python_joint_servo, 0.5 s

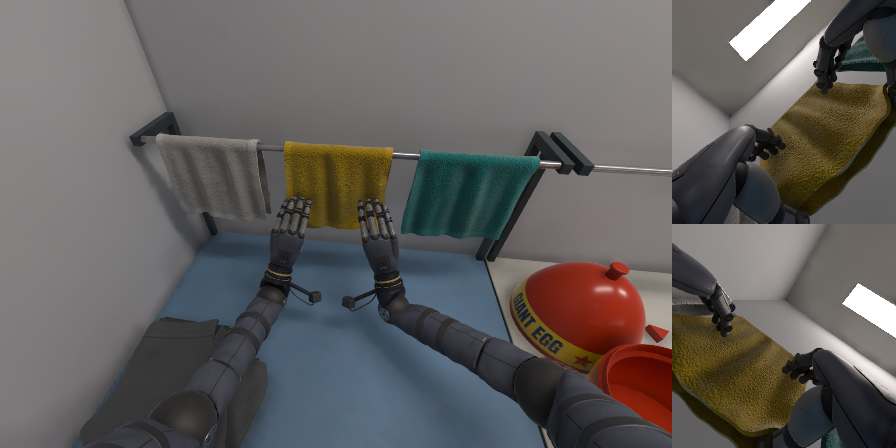R joints 40 18 -71 60 -119 -75 135, 656 -74 1051, 96 10 26, -28 25 93, 83, tips 15 -2 125, 21 96 126, 4 96 126, -13 96 122, -28 97 106. L joints 29 1 -20 46 2 67 -12, 683 81 1038, 95 -19 26, 30 22 -93, 84, tips 15 3 124, 21 -96 125, 4 -96 125, -13 -96 122, -28 -96 107. Torso joints 780. Base. Head 0 42. Camera 134 0 1498, 74 0 -67, 0 -100 0
right.servo_j([0.691, 0.320, -1.232, 1.048, -2.071, -1.304, 2.359])
right.gripper.move(0.083)
right.move_thumb(0.015, -0.002, 0.125)
right.move_index(0.021, 0.096, 0.126)
right.move_middle(0.004, 0.096, 0.126)
right.move_ring(-0.013, 0.096, 0.122)
right.move_little(-0.028, 0.097, 0.106)
left.servo_j([0.506, 0.015, -0.344, 0.807, 0.035, 1.169, -0.206])
left.gripper.move(0.084)
left.move_thumb(0.015, 0.003, 0.124)
left.move_index(0.021, -0.096, 0.125)
left.move_middle(0.004, -0.096, 0.125)
left.move_ring(-0.013, -0.096, 0.122)
left.move_little(-0.028, -0.096, 0.107)
torso.move(0.780)
base.move(0.000, 0.000, 0.000)
head.move(0.000, 0.734)

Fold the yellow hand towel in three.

right.servo_j([0.679, 0.337, -1.226, 1.093, -2.049, -1.268, 2.338])
right.gripper.move(0.076)
right.move_thumb(0.015, 0.005, 0.126)
right.move_index(0.021, 0.093, 0.126)
right.move_middle(0.004, 0.094, 0.126)
right.move_ring(-0.013, 0.091, 0.122)
right.move_little(-0.028, 0.093, 0.108)
left.servo_j([0.447, 0.038, -0.344, 0.928, 0.041, 1.039, -0.194])
left.gripper.move(0.063)
left.move_thumb(0.016, -0.016, 0.125)
left.move_index(0.021, -0.086, 0.126)
left.move_middle(0.004, -0.090, 0.125)
left.move_ring(-0.013, -0.089, 0.122)
left.move_little(-0.028, -0.091, 0.109)
